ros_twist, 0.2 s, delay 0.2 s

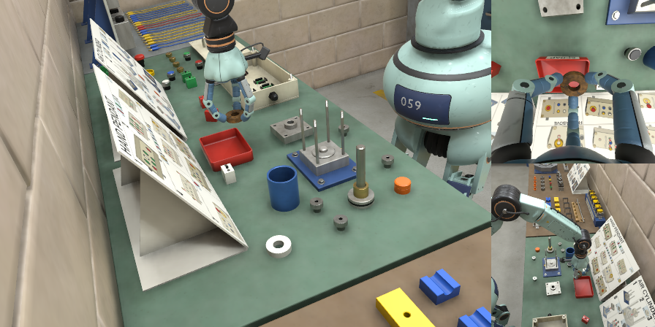R 502 -230 114, 0 1 -100, 82 57 0, 39, tips 0 -26 147, 25 15 147, -23 14 147. Base. Camera 1046 455 546, -52 -65 -55, -71 69 -15

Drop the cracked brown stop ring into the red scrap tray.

twist: {linear: {x: 0.008, y: -0.016, z: -0.095}, angular: {x: 0.00, y: 0.00, z: 0.00}}
gripper: {position: 0.024}
thumb: {thumb_x: 0.000, thumb_y: -0.008, thumb_z: 0.004}
index: {index_x: 0.009, index_y: 0.001, index_z: 0.005}
middle: {middle_x: -0.009, middle_y: 0.010, middle_z: 0.005}
cmd_vel: {linear: {x: 0.000, y: 0.000}, angular: {z: 0.00}}
